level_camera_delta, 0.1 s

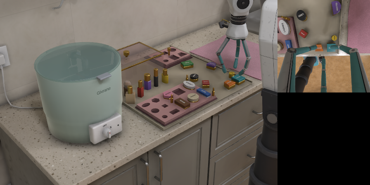R 354 800 1497, 0 100 0, 99 0 13, 56, tips 0 -35 199, 30 17 199, -30 17 199. Base. Camera 879, -2 51 86, 100 4 0

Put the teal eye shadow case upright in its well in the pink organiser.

R528521520500498499499t500500500i500500500m500500500 B500500500
